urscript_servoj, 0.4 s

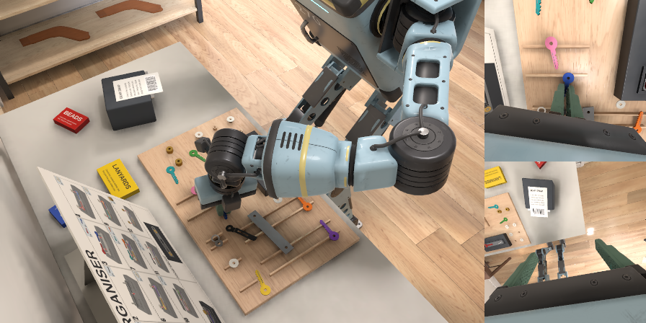R joints 161 48 -94 103 122 -108 59, 439 -249 339, 0 0 -100, 0 -100 0, 110. L joints 122 48 -98 95 96 -75 -57, 554 242 33, 1 -16 -99, -97 22 -5, 6. Torso joints 333. Base. Camera 800 732 860, -33 -54 -78, -84 55 -3
servoj([2.8110, 0.8447, -1.6411, 1.7932, 2.1238, -1.8881, 1.0229]) # right
rq_move(0) # right
servoj([2.1355, 0.8331, -1.7137, 1.6541, 1.6677, -1.3041, -0.9989]) # left
rq_move(240) # left
set_torso([0.333])
set_base([0.000, 0.000, 0.0000])

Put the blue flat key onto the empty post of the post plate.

servoj([2.8142, 0.8432, -1.6395, 1.7902, 2.1255, -1.8911, 1.0228]) # right
servoj([2.2339, 0.8294, -1.7173, 1.9065, 1.6540, -1.4011, -0.6328]) # left
rq_move(254) # left
set_torso([0.331])
set_base([0.000, 0.000, -0.0001])
